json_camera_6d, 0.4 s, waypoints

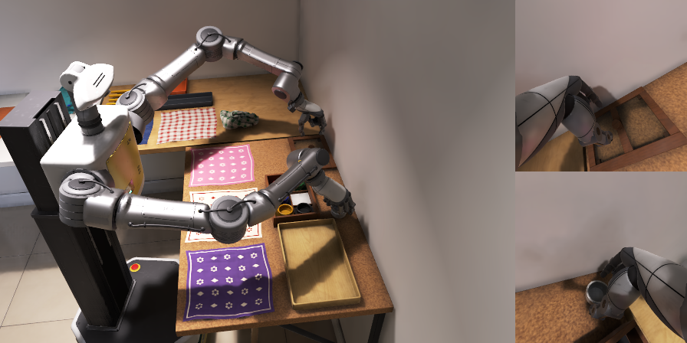R 277 119 1410, 22 60 77, 78 36 -51, 41, tips 12 11 134, 17 90 136, 7 47 80, -11 43 71. L 213 -152 1642, 3 78 62, -98 13 -12, 36, tips 13 -15 134, 16 -86 135, 7 -47 80, -11 -44 71. Base. Camera 1805, -4 -78 -63
{"right": {"position": [0.277, 0.119, 1.410], "rotation": [0.583, -0.714, 0.389, 0.782, 0.362, -0.508], "gripper": 0.041, "thumb": [0.012, 0.011, 0.134], "index": [0.017, 0.090, 0.136], "middle": [0.007, 0.047, 0.080], "ring": [-0.011, 0.043, 0.071]}, "left": {"position": [0.213, -0.152, 1.642], "rotation": [0.179, 0.611, -0.771, -0.983, 0.135, -0.122], "gripper": 0.036, "thumb": [0.013, -0.015, 0.134], "index": [0.016, -0.086, 0.135], "middle": [0.007, -0.047, 0.080], "ring": [-0.011, -0.044, 0.071]}, "base": [0.000, 0.000, 0.000]}

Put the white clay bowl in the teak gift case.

{"right": {"position": [0.277, 0.129, 1.418], "rotation": [0.583, -0.713, 0.389, 0.782, 0.362, -0.508], "gripper": 0.041, "thumb": [0.013, 0.011, 0.134], "index": [0.017, 0.090, 0.136], "middle": [0.007, 0.047, 0.080], "ring": [-0.011, 0.044, 0.071]}, "left": {"position": [0.213, -0.153, 1.642], "rotation": [0.179, 0.611, -0.771, -0.983, 0.135, -0.122], "gripper": 0.036, "thumb": [0.013, -0.015, 0.134], "index": [0.017, -0.087, 0.135], "middle": [0.007, -0.047, 0.080], "ring": [-0.011, -0.043, 0.071]}, "base": [0.000, 0.000, 0.000]}
